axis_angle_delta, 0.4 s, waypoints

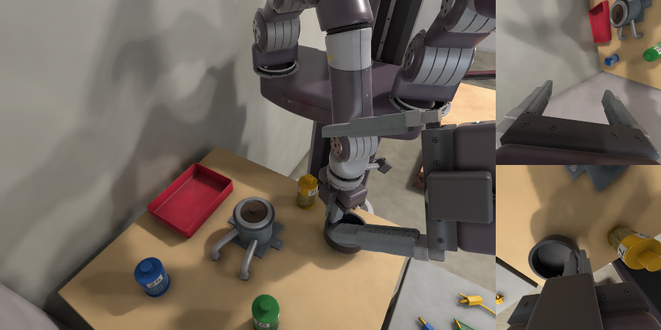R 331 117 51, -1 -1 -100, -50 -87 1, 7. L 548 158 398, 8 -91 -41, 47 40 -78, 94. Base. Camera 758 195 625, -57 -42 -71, -54 84 -5

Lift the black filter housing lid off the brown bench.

right position: 0.0 0.0 0.5; rotation: -0.20 -0.98 -0.02 0.3; gripper: 0.0
left position: 0.0 -0.1 0.0; rotation: -0.57 0.19 0.80 0.2
base: 0.0 0.0 0.0
